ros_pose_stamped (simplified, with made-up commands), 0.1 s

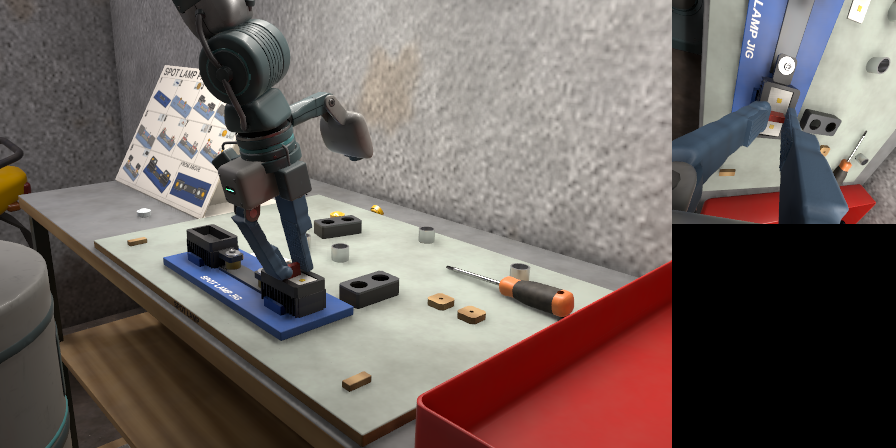R 394 -250 84, 26 -1 -97, 96 -4 26, 18. Base. Camera -69 -811 362, 65 70 -30, 73 -68 0
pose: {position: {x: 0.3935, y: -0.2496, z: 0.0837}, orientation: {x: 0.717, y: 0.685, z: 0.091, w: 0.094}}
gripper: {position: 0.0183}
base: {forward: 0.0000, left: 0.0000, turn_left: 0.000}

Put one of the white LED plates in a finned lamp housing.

pose: {position: {x: 0.3954, y: -0.2485, z: 0.0796}, orientation: {x: 0.717, y: 0.686, z: 0.083, w: 0.092}}
gripper: {position: 0.0141}
base: {forward: 0.0000, left: -0.0001, turn_left: 0.000}
